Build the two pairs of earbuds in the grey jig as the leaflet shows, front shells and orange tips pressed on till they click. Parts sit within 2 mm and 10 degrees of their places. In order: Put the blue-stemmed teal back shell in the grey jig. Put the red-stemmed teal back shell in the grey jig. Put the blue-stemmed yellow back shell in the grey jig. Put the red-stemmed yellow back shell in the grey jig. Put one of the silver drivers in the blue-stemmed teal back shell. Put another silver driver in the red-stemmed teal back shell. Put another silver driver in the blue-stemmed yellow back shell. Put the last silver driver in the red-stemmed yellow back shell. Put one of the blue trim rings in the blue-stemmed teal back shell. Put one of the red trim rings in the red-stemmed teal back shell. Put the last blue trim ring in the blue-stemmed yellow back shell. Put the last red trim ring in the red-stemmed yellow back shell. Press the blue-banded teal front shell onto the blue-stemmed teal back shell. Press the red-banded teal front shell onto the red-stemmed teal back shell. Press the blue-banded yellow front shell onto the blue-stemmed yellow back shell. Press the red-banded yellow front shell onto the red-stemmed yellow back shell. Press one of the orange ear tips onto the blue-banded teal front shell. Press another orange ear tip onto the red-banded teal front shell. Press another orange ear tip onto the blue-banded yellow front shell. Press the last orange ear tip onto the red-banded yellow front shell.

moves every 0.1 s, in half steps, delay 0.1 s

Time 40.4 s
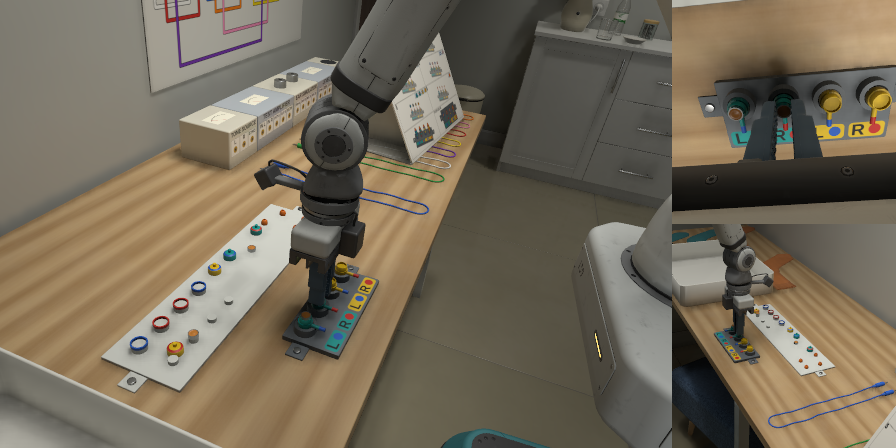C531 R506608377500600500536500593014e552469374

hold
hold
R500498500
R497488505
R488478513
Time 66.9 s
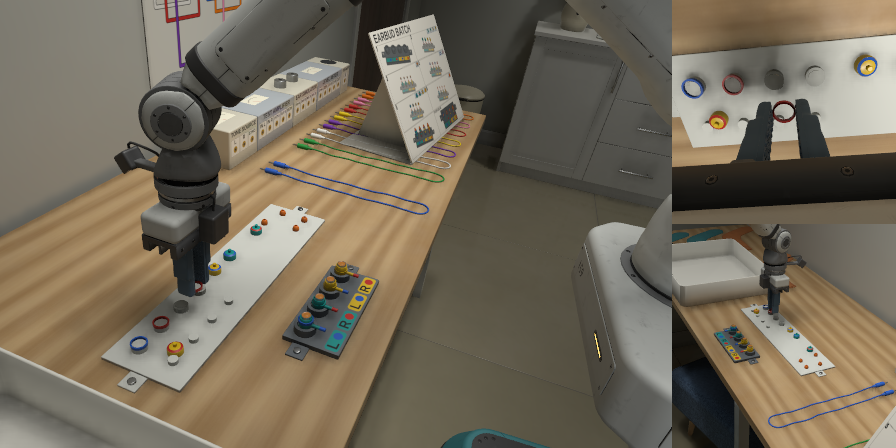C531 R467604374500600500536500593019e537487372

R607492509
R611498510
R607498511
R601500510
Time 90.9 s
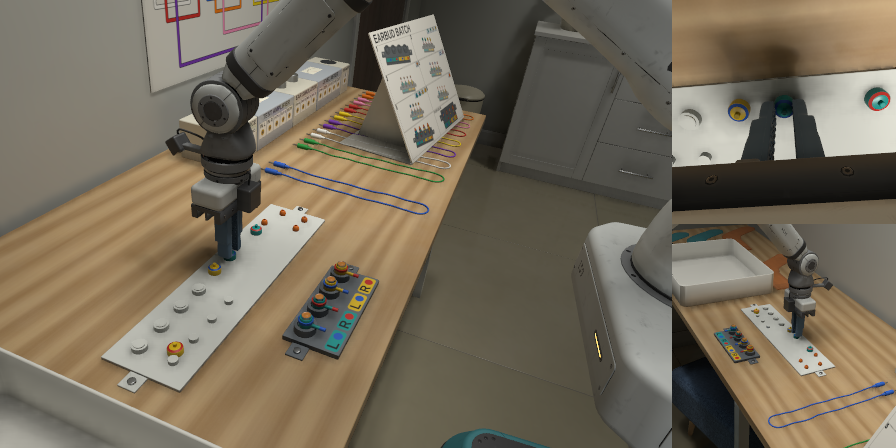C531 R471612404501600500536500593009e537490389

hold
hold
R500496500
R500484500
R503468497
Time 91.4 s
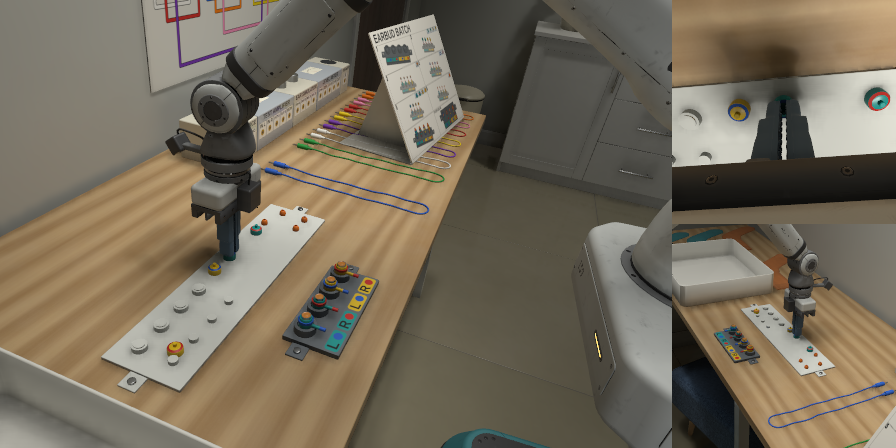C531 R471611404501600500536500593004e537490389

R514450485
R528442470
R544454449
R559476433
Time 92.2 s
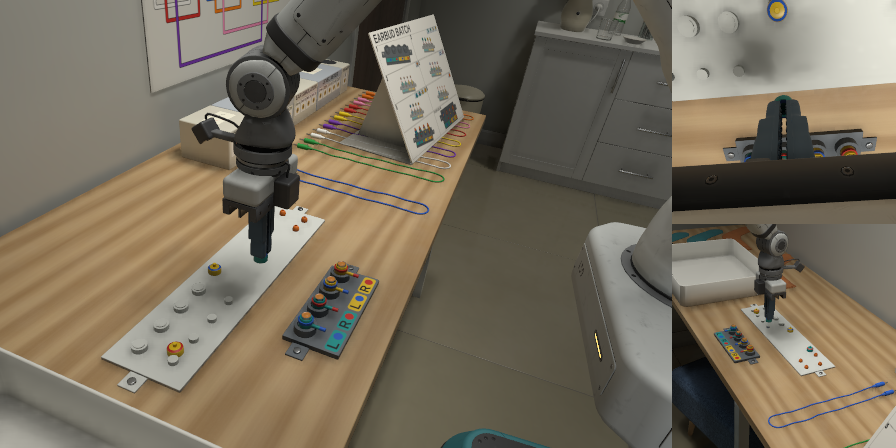C531 R489599383500600500536499593004e551470376

R561500431
R553504439
R536508458
R521512476
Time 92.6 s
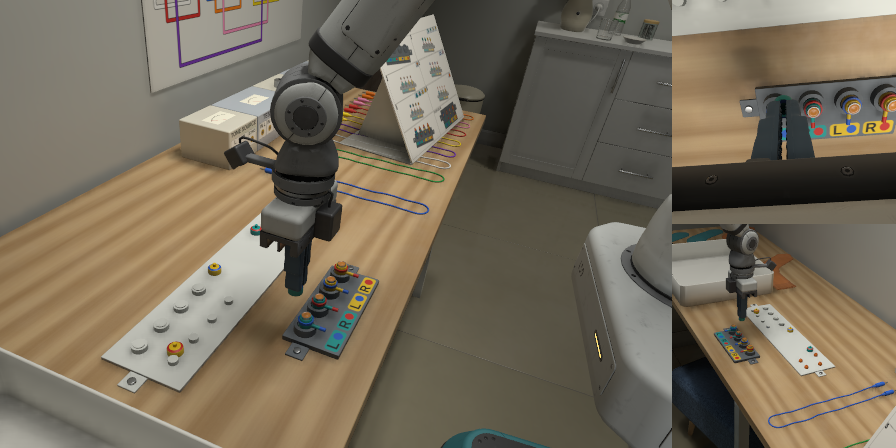C531 R499599370500600500536499593004e555466370

R508508492
hold
hold
R501510498
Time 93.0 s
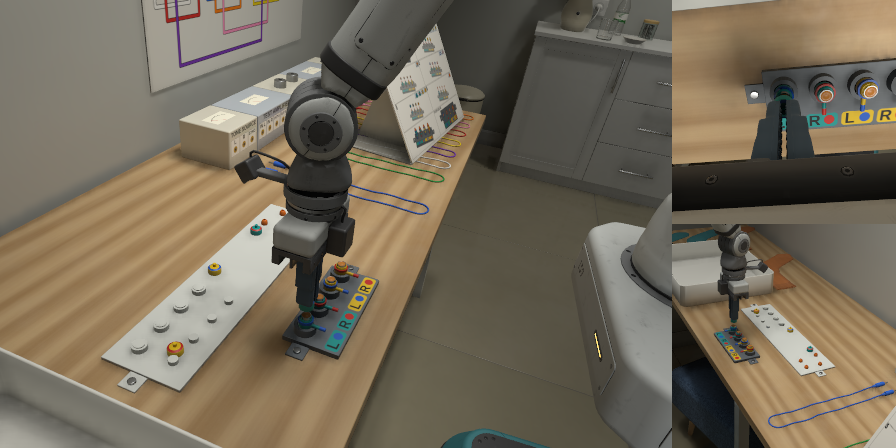C531 R502601367501600500536500593004e555466369

R502520499
R502520499
R502514501
R500510500
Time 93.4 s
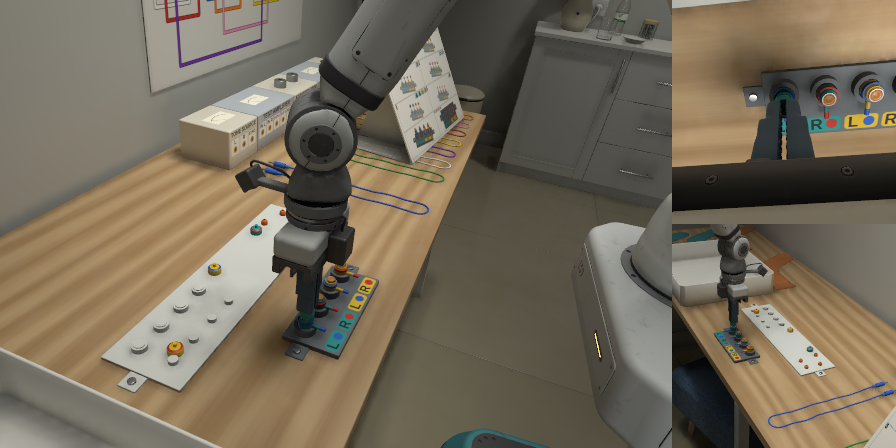C531 R502605367501600500536500593004e553468369

R500510500
R500510500
R500512500
R500516500
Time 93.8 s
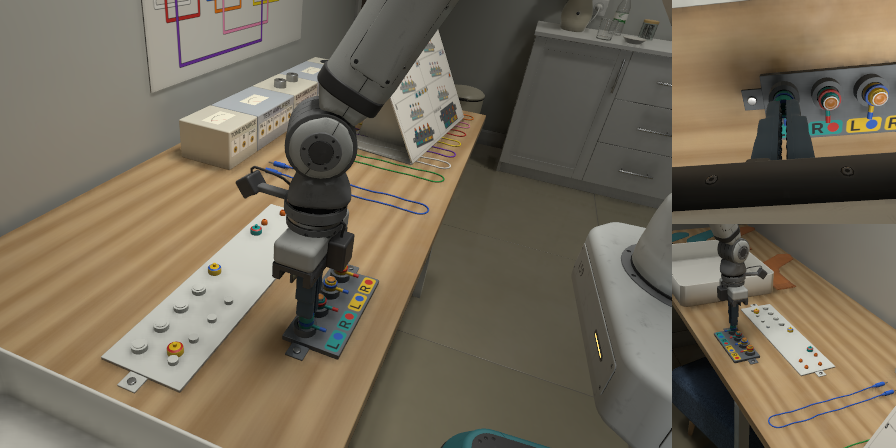C531 R502606367500600500536500593004e552469369

R500518500
hold
hold
hold
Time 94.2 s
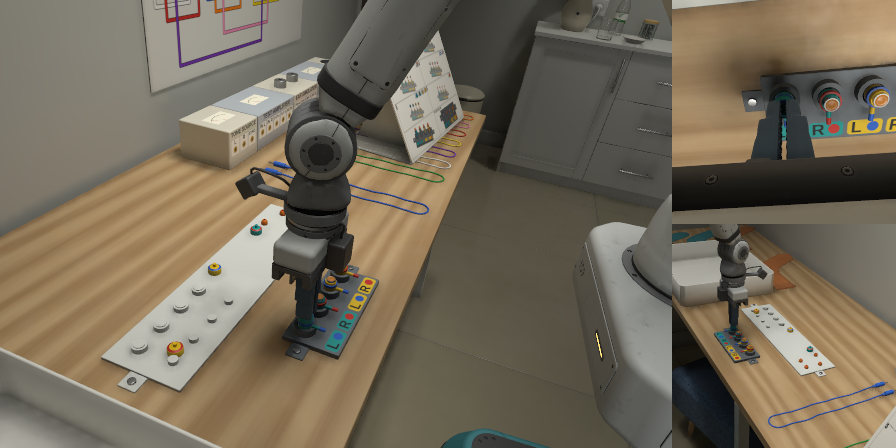C531 R502606367500600500536500593004e552469369

R502510501
R502504501
R502500501
R502496501
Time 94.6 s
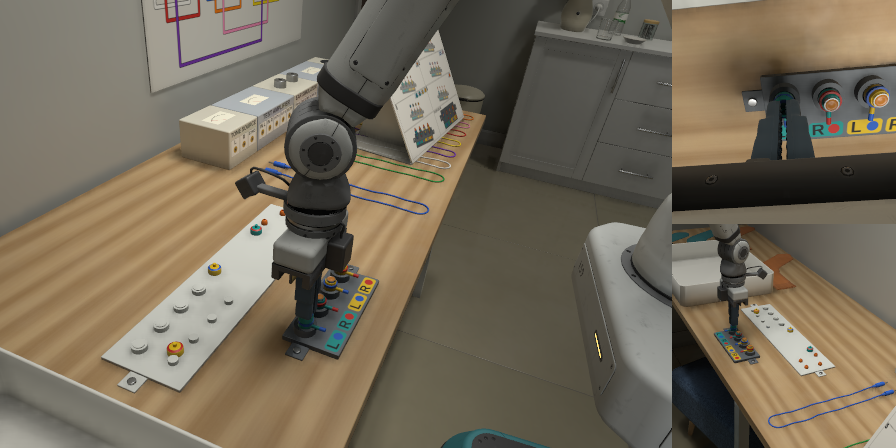C531 R502606367500600500536500593004e552469369

hold
R500496500
hold
hold
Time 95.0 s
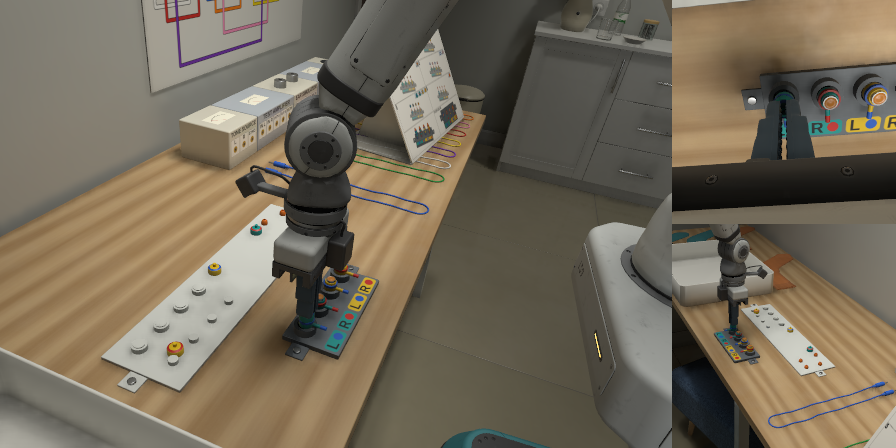C531 R502605367501600500536500593004e552469369

R500502500
R498504499
hold
R500500500
hold
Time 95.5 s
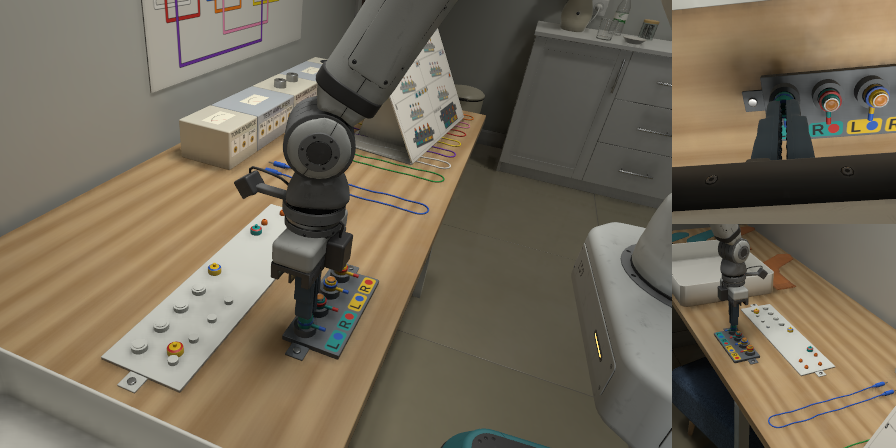C531 R502606367501600500536500593004e552469369

hold
R500500500500500500514
hold
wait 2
R499498502
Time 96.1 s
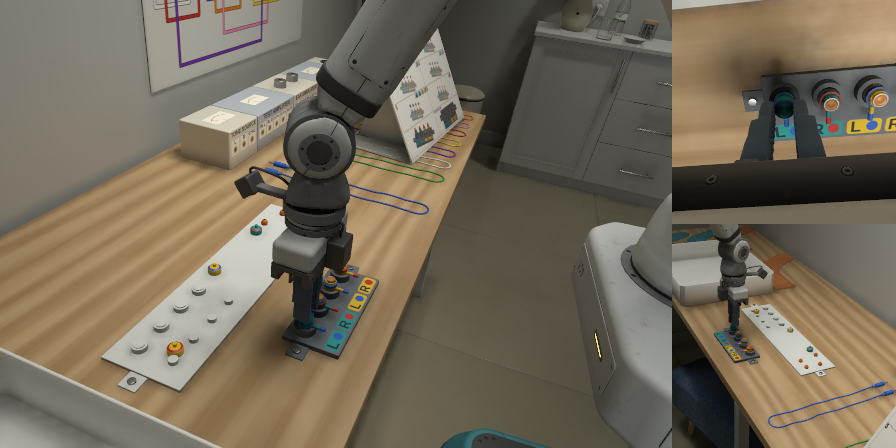C531 R502606367501600500536500593018e552469369

R498486508
R493474519
R479476548
R465488578
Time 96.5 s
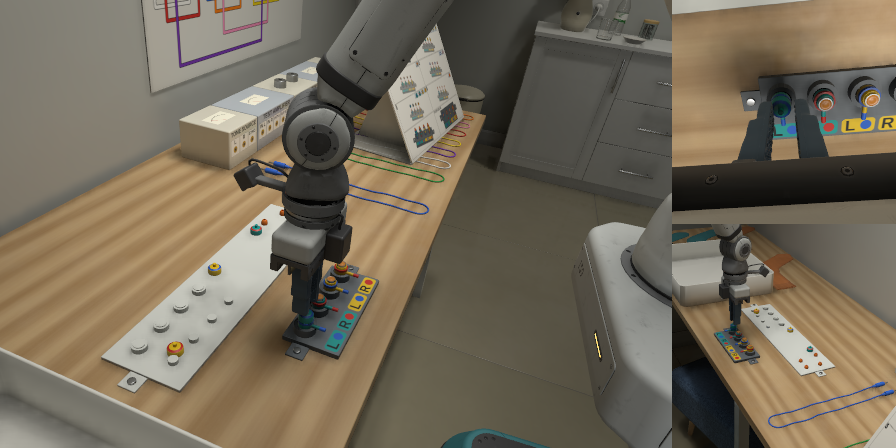C531 R501603369500600500536500593018e553468370

R456496596
R455498602
R456500604
R454500604
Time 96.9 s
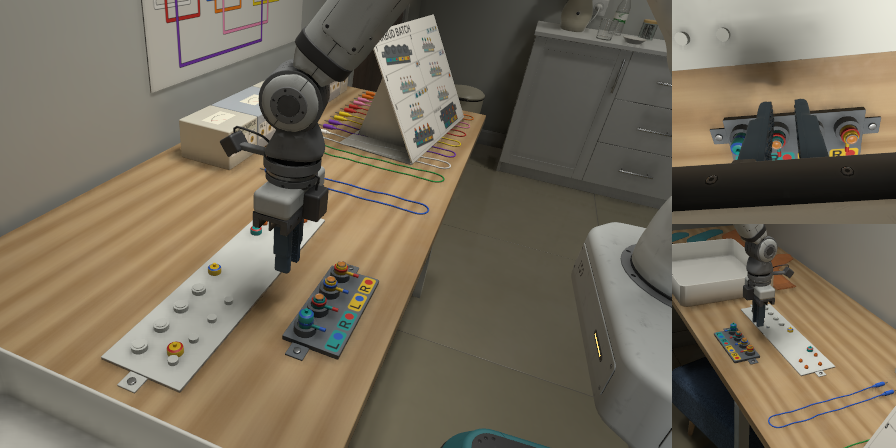C531 R493601388501600500536500593018e551471380

R454500604
R455502602
R458510597501500502500
R463520586
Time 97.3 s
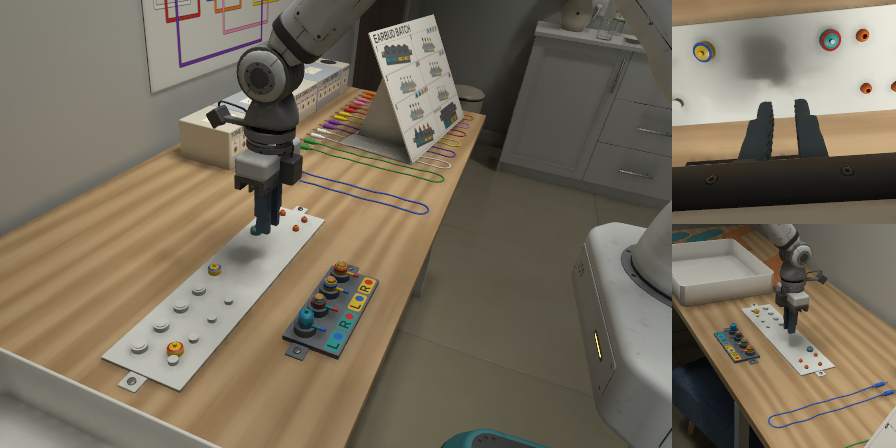C531 R483602413501600500536500593018e546480395

R476528554502500501500
R488530524
R497518505
hold
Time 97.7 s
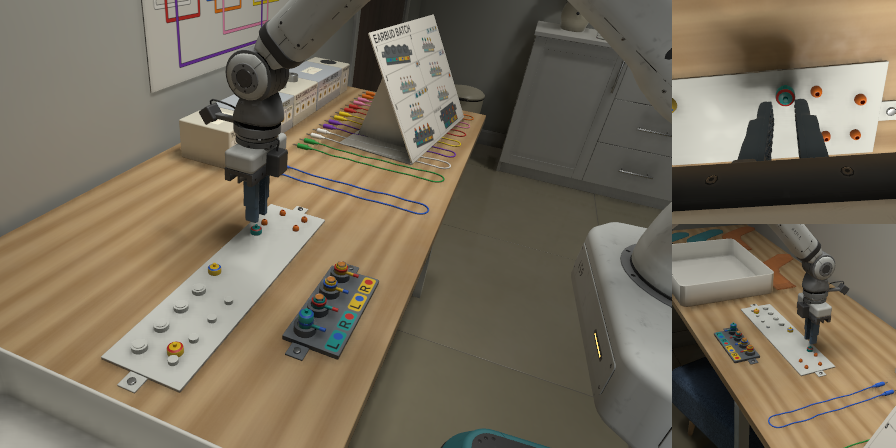C531 R478608423501600500536500593018e542486399

hold
R500500500
R500502500
R500510500
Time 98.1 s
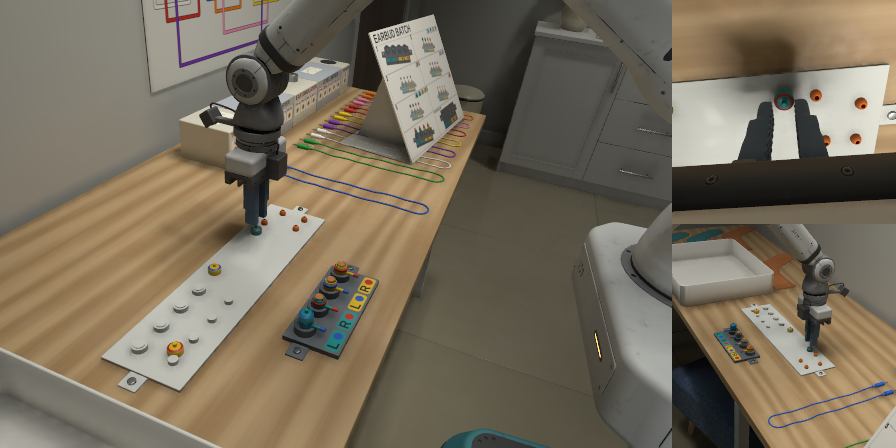C531 R478608423500600500536499593018e542486399

R500520500
R500518500
R502512501
hold
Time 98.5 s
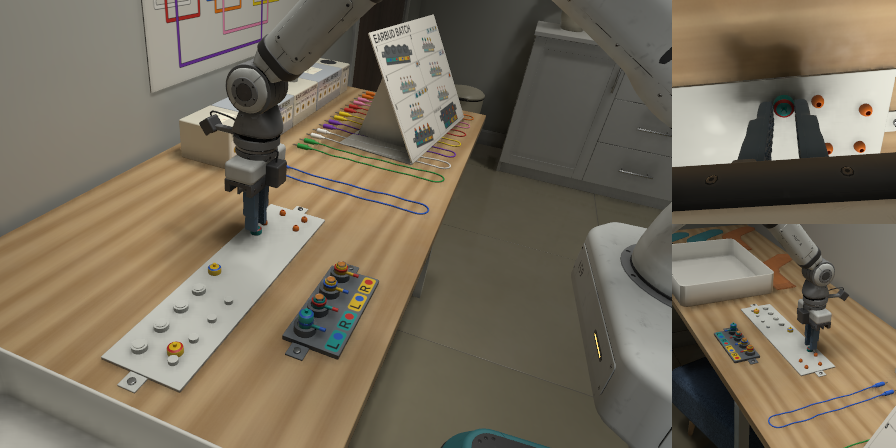C531 R478611423500600500536499593018e541488400

hold
hold
R500500500500500500482
hold
hold
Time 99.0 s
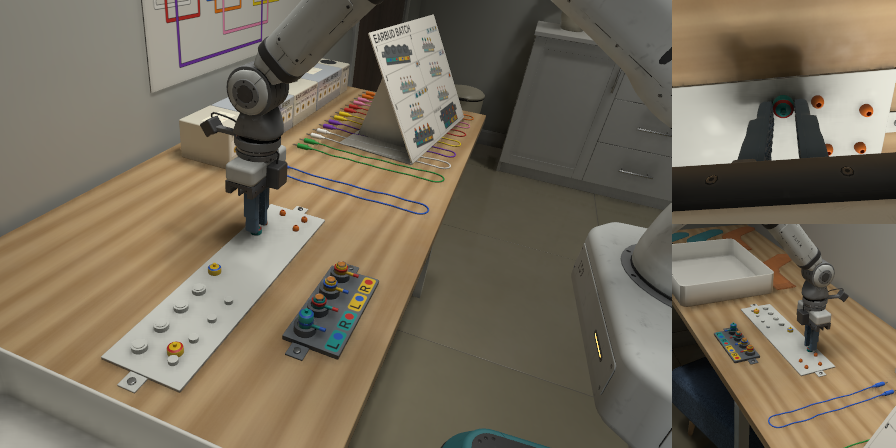C531 R478612423500600500536499593015e541489400

hold
R500500500
hold
R500490500
R501476498
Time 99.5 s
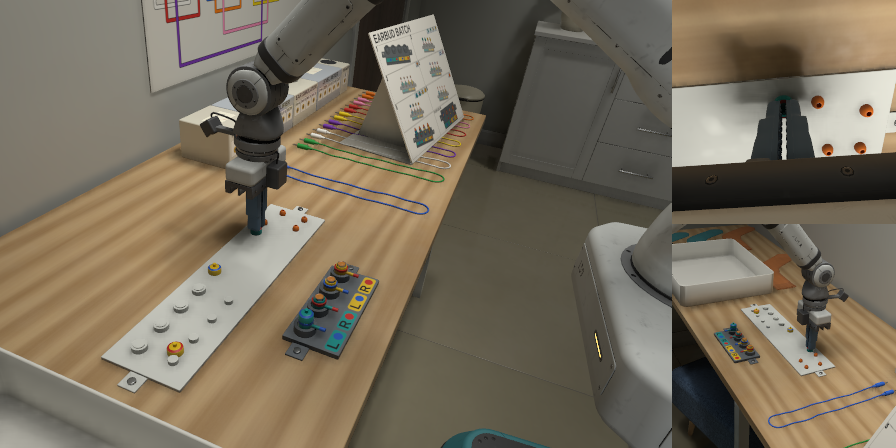C531 R478612423500600500536499593004e541489400

R507458487
R521442468
R535446445
R547466423
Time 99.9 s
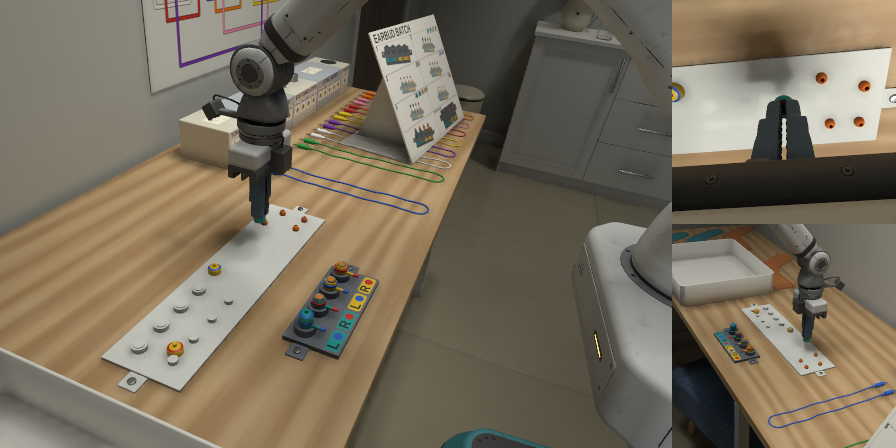C531 R482601417500600501536499593004e547479395

R554486413
R555494409
R557498409
R557500407
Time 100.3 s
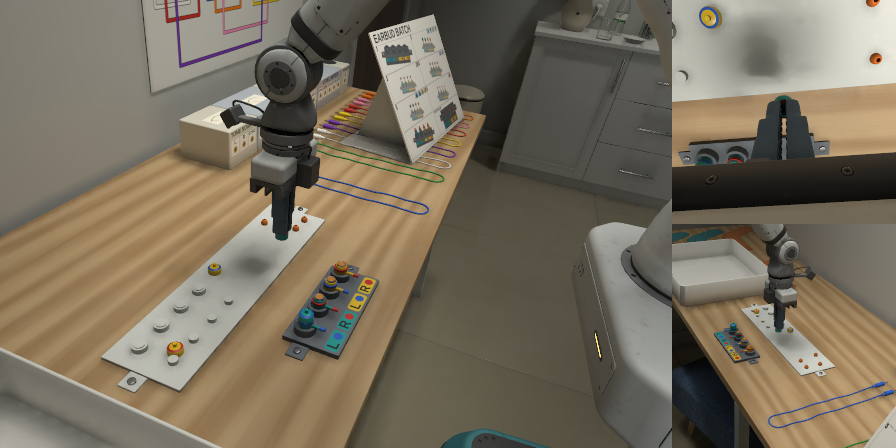C531 R494599397500600501536499593004e553470384

R554500411
R550500418
R542504434
R528510458
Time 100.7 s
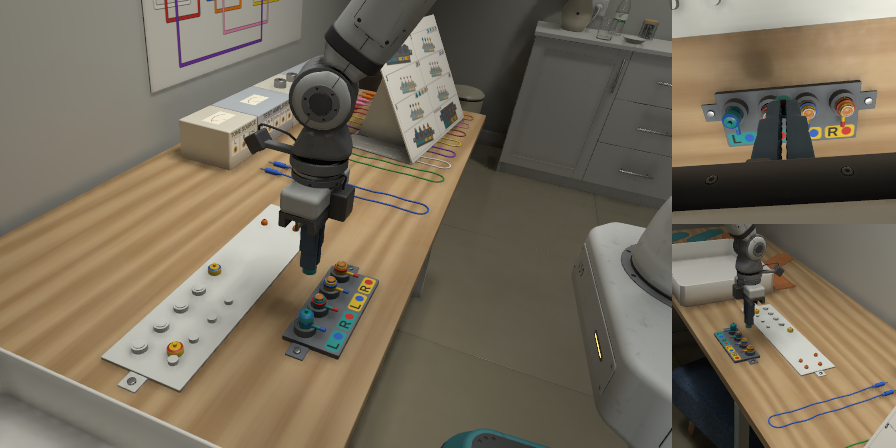C531 R503599381500600501536499593004e557465377

R514512477
hold
hold
hold
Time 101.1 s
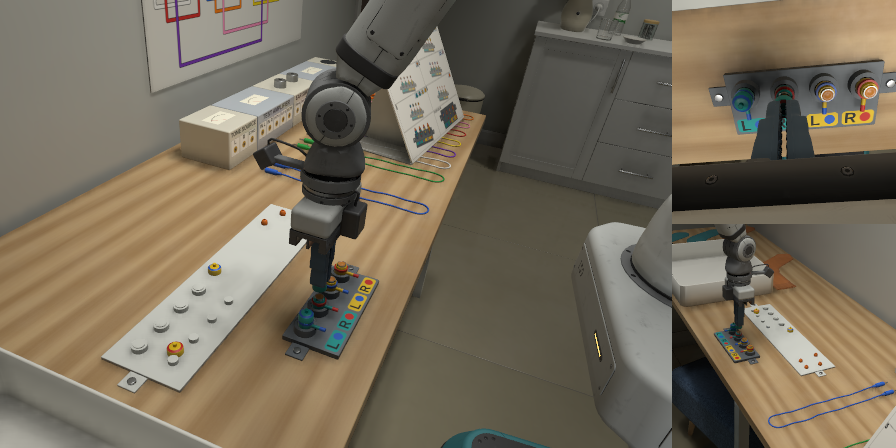C531 R506601377500600501536499593004e557465374

hold
R500510500
R502520499
R502520501
R502514501
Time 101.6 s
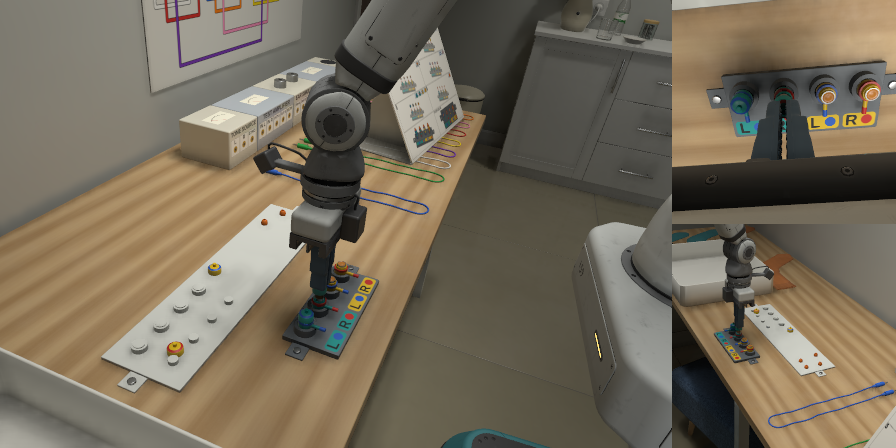C531 R506603377500600500536499593004e556466374

R500510500
R500510500
R500510500
R500512500
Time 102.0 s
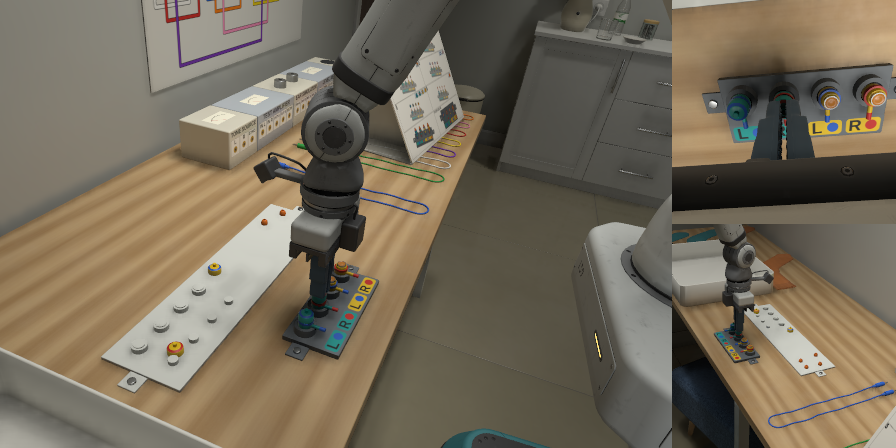C531 R506606377500600500536499593004e554468374

R500514500
R500516500
hold
hold
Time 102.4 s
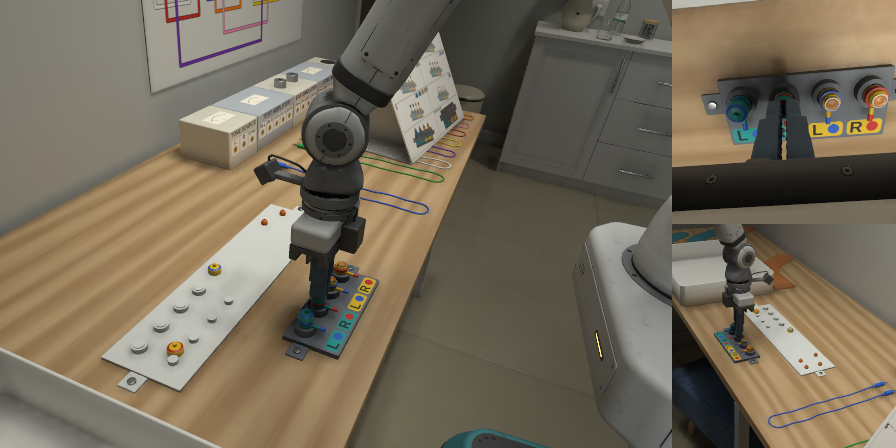C531 R506606377500600500536500593004e553468374

R502510501
R502504501
R502500501
R502496501
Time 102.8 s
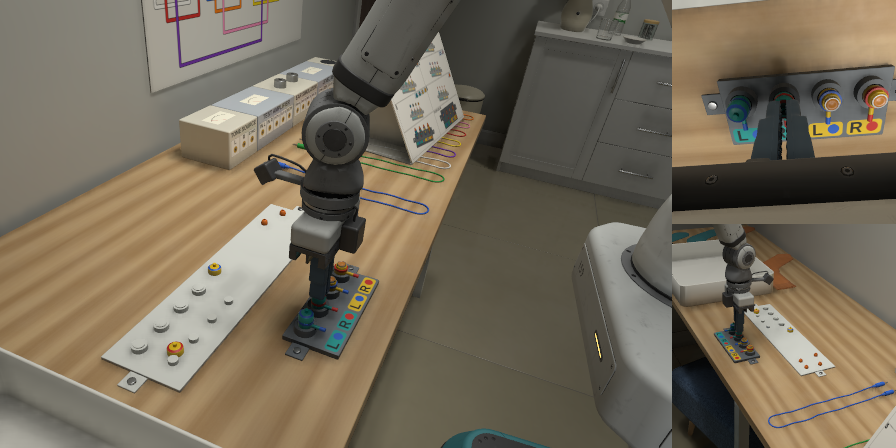C531 R506606377500600500536500593004e554468374

hold
R500496500
hold
hold
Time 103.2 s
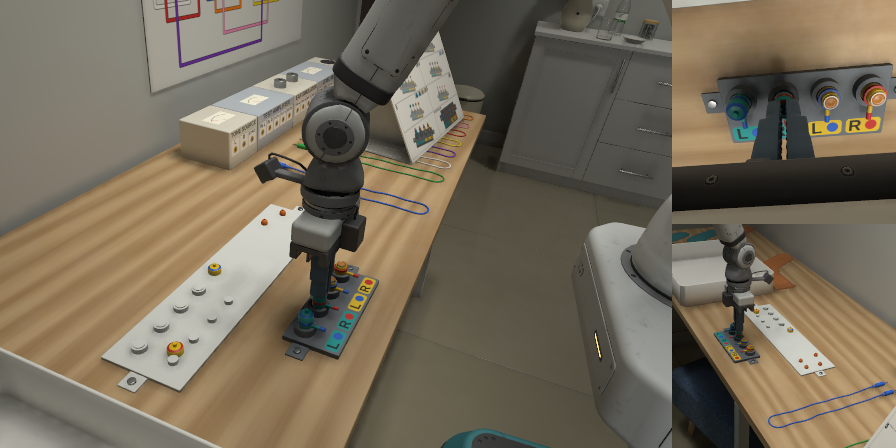C531 R506605377500600500536499593004e554467374

hold
R500502500500504500500
R500504500500506500500
R500502500500504500500
hold
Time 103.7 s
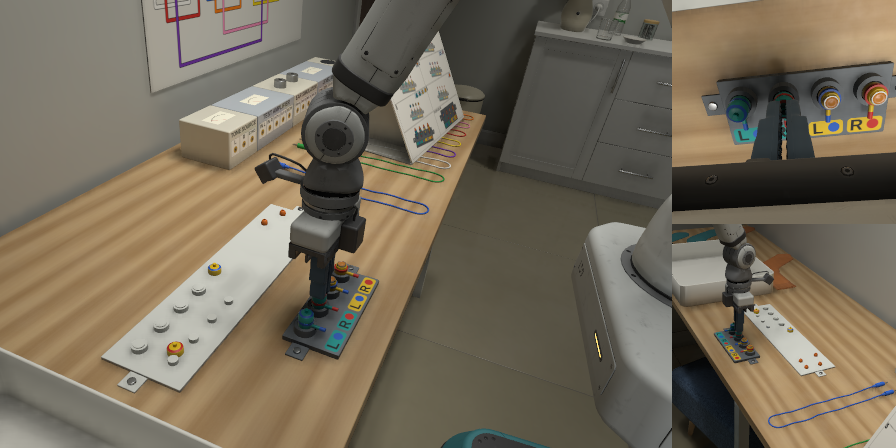C531 R506606377500600500538499592004e554468374

hold
hold
R500500500500500500514
hold
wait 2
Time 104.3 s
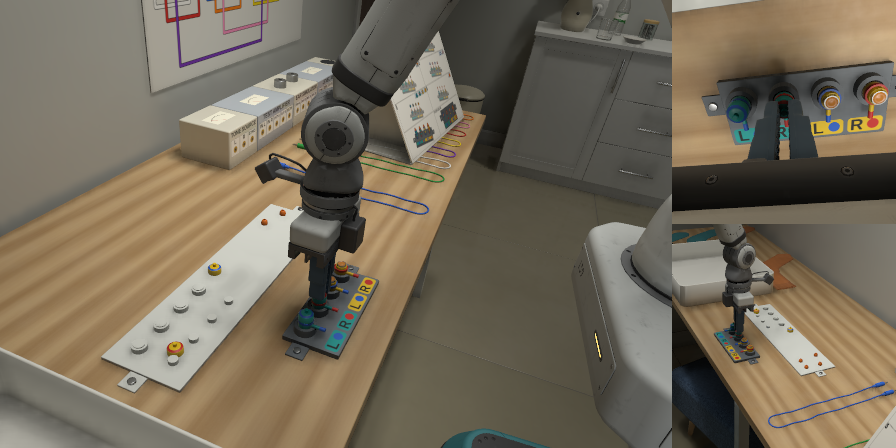C531 R506606377500600500539499592016e554468374

hold
hold
R498492501
R493480504
R472476511
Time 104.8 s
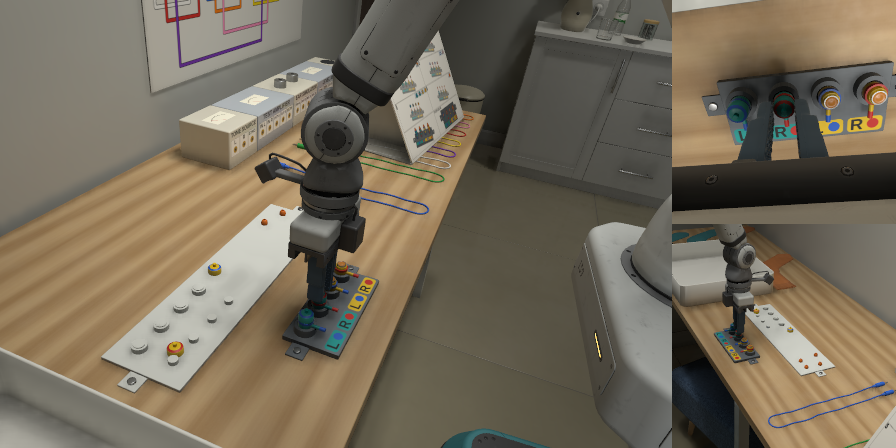C531 R506605377500600500539499592018e554467374

R444482523
R421492533500498500500
R411498539
R406500542
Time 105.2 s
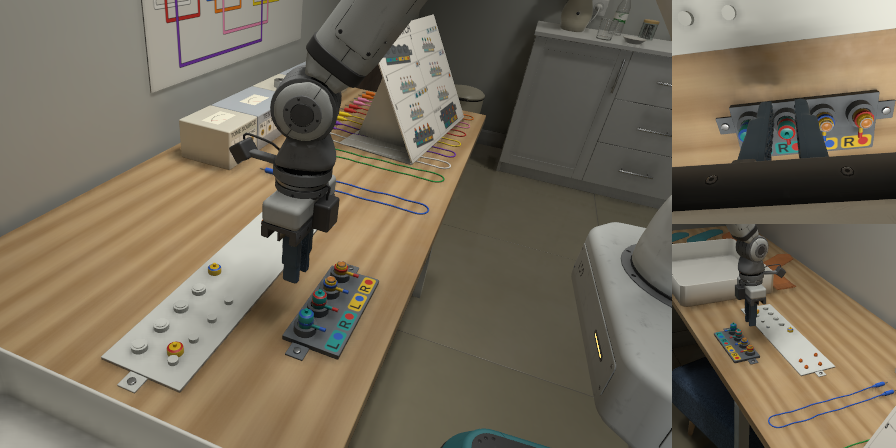C531 R495602382500600500538499592018e552469376

R405500541500498500500
R409506538
R421516535499498502500
R442526526
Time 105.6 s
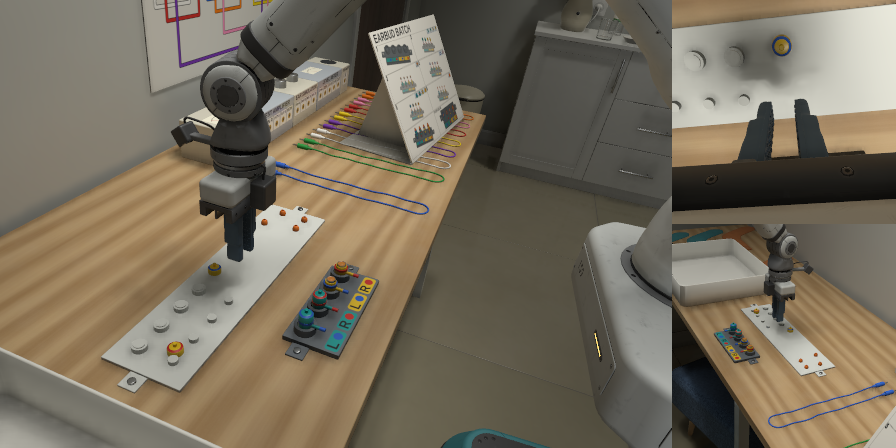C531 R473602392501600500537500593018e540483382

R469530515
R489522503
R498510499
R500502500
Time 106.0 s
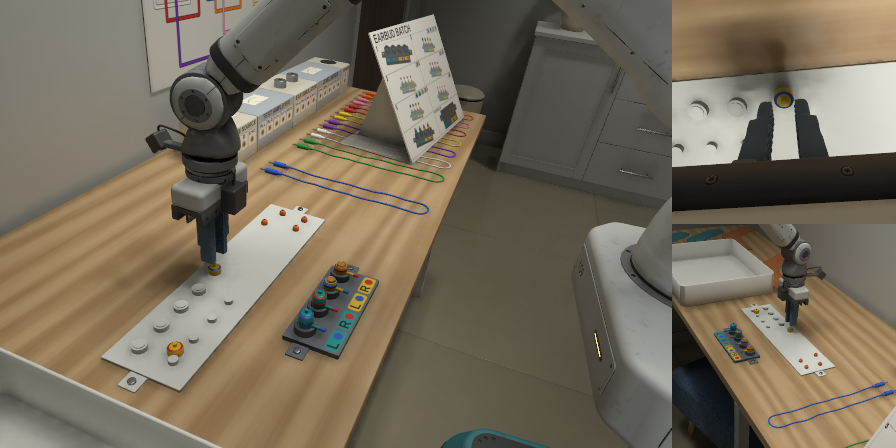C531 R467608394500600500537500593018e537488384

hold
hold
R502512501
R502522499
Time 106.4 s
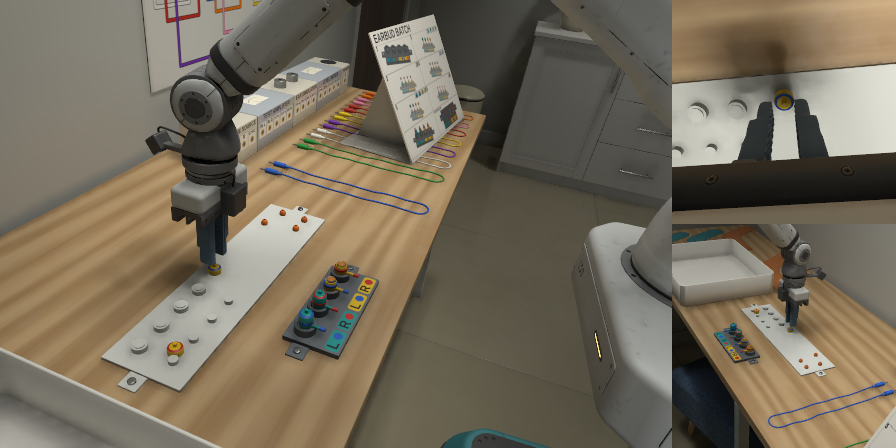C531 R467609395500600500537500593018e536489384

R502520499
R500510500
R500504500
hold
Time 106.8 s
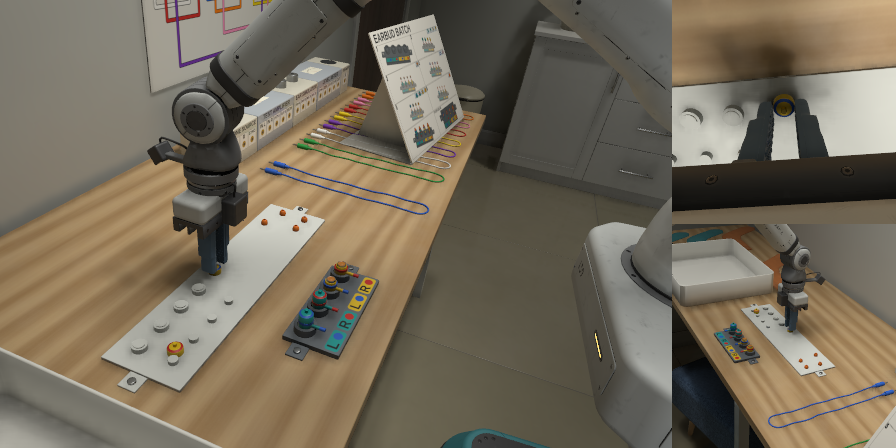C531 R467612394500600500537500593018e535490384

hold
hold
R500500500500498500482
hold
hold
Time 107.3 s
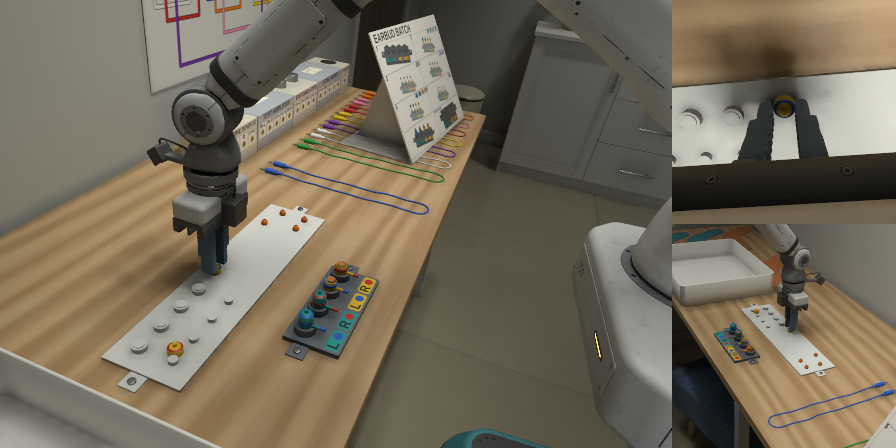C531 R467612394500600500536500593012e535491384

hold
hold
hold
R500490500
R502476501
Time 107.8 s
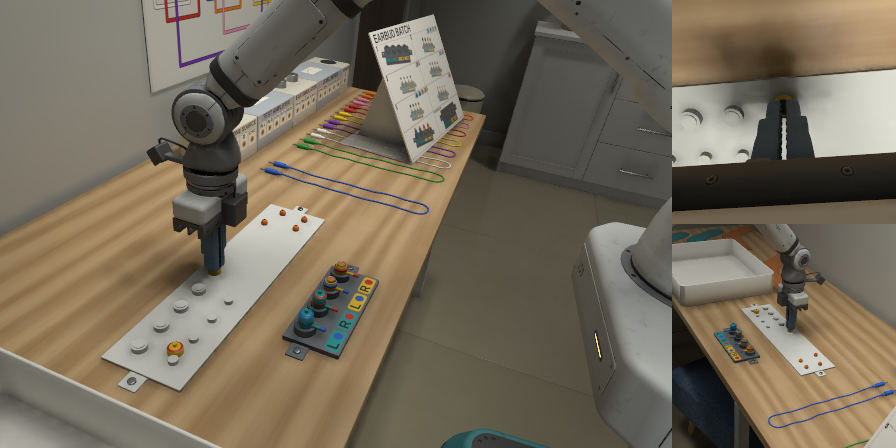C531 R467612394500600500536500593004e535491384

R515456498
R539442494
R567446489
R591466484501500498500
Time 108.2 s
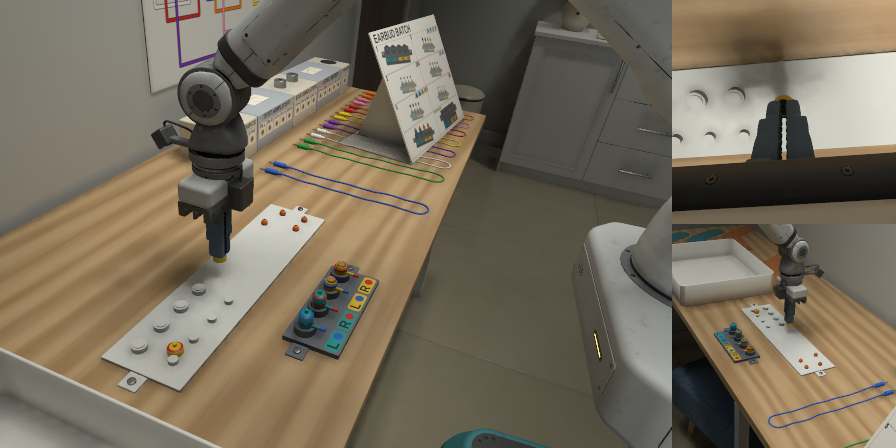C531 R471604394500600500536500593004e540483383

R603486484
R608496483
R603500484
R597500484
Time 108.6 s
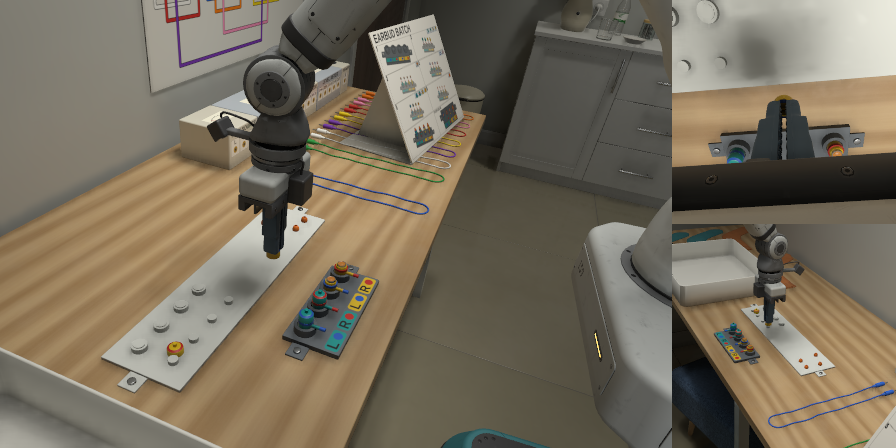C531 R492599390500600500536500593004e552470381

R578504487
R552510491
R528512495
hold
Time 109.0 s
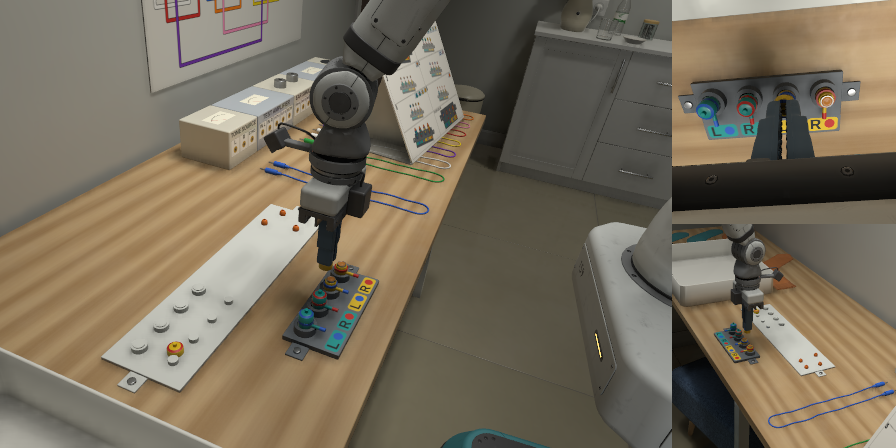C531 R509601387500600500536500593004e559464379

hold
R500500500
hold
hold
R500510500
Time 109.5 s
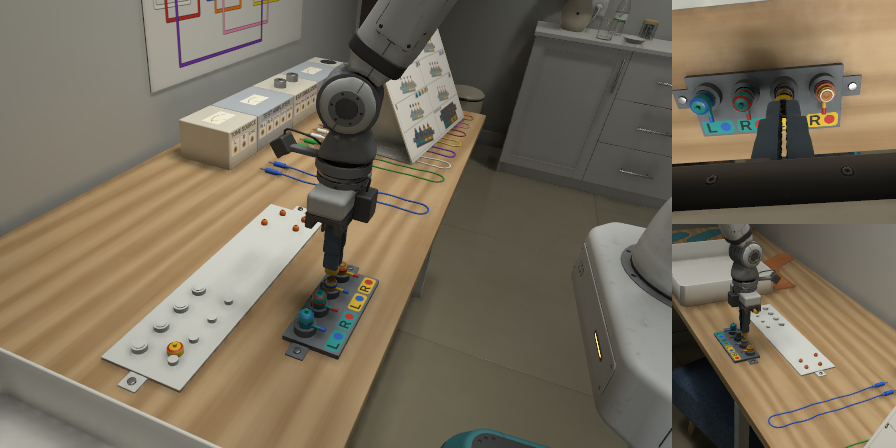C531 R510601387500600500536500593004e559464379

R499520502
R498520501
R500514500
R500510500
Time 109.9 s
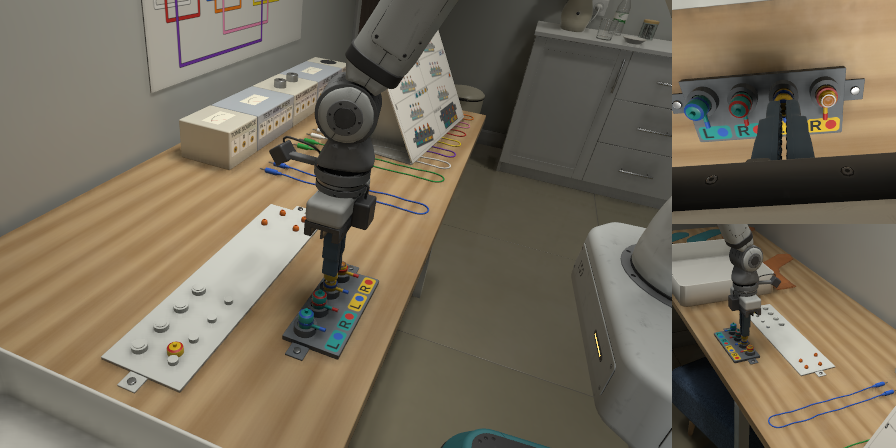C531 R510604387501600500536500593003e556466380

R500510500
R500510500
R500512500
R500516500
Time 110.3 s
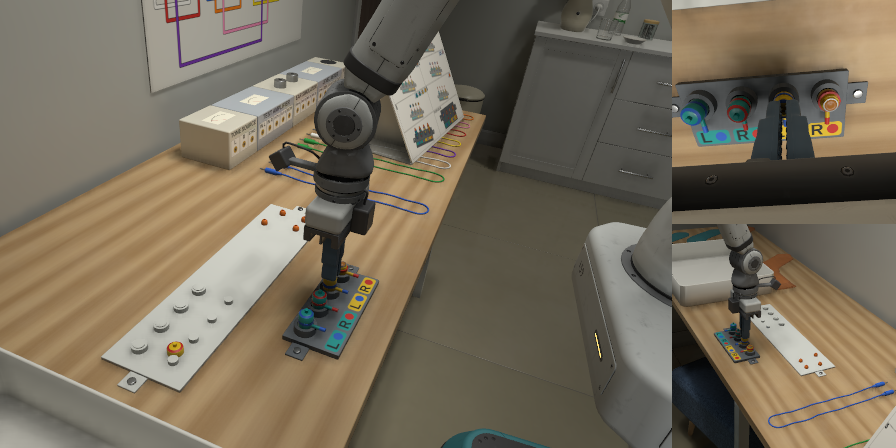C531 R510606387500600500536500593004e555467380

R500518500
hold
hold
R500512500
R500506500
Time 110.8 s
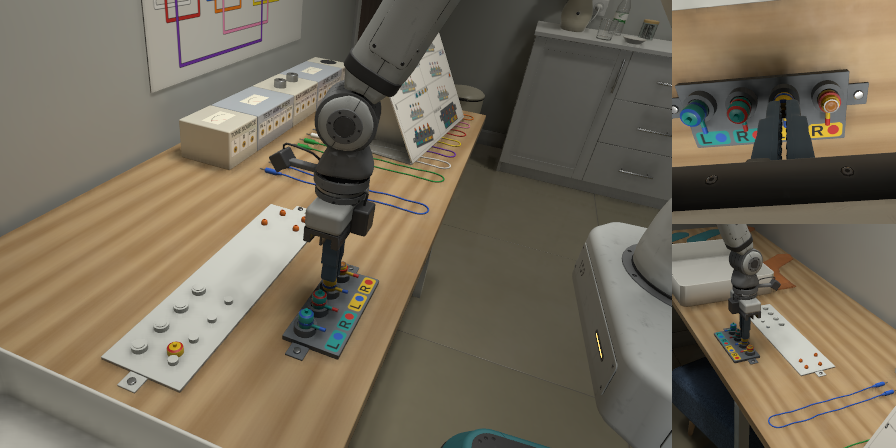C531 R510606387500600500536500593004e555467380

R502500501
R502496501
R500496500
R500496500
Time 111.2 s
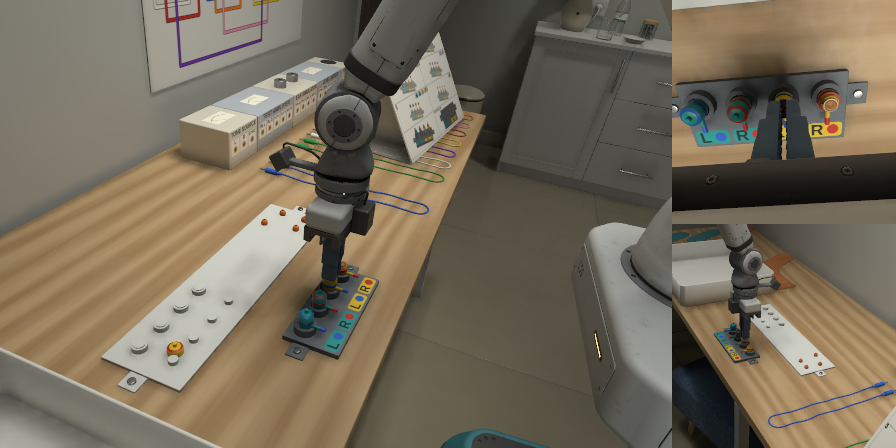C531 R510606387500600500536500593004e556467380

hold
hold
R500502500500502500500
R501504498
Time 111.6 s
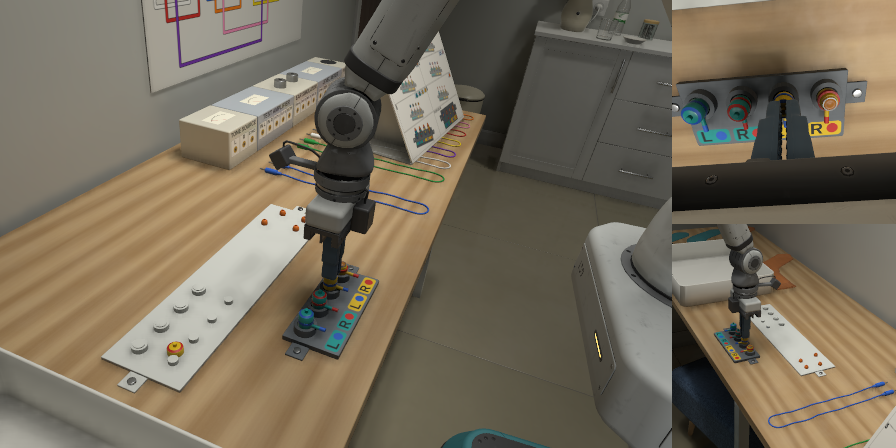C531 R510606387501600500536500593004e556467380

R502502499500502500500
R502500501
hold
hold
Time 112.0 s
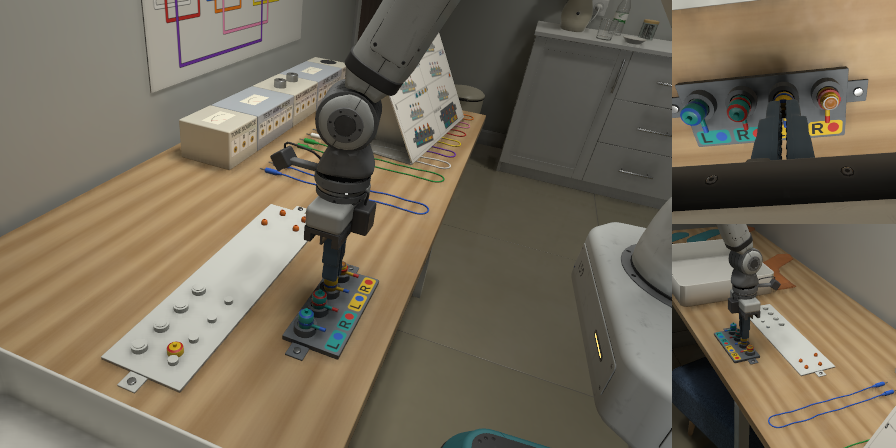C531 R510606387501600500537500593004e555467380

R500500500500500500514
hold
hold
hold
